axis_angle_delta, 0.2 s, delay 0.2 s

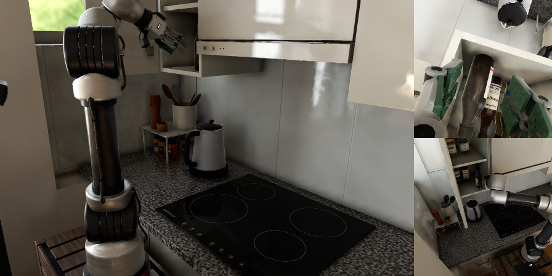R 653 167 555, 83 0 -56, 0 100 0, 64. Camera -35 -820 587, 61 73 -30, 77 -64 0

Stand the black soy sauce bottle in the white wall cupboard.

position: -1.8 0.0 0.1; rotation: -0.18 0.98 -0.07 0.5
